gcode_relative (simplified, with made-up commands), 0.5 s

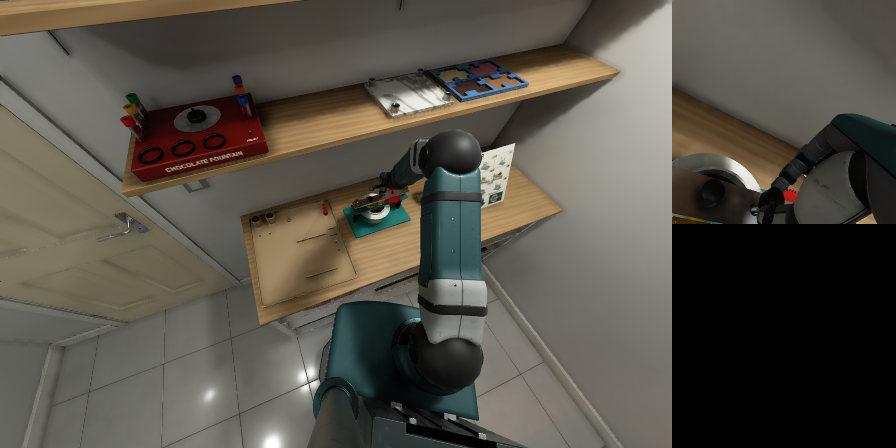R 679 94 193, 0 0 -100, 99 12 0, 5, tips 15 32 125, 16 61 126, 7 45 63. Base. Head 10 58. Camera 8 185 963, 52 9 -85, 17 -99 0

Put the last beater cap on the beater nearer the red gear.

G91 G1 X0.0 Y0.2 Z-11.6 A0.0 B0.0 C0.0 S0.0
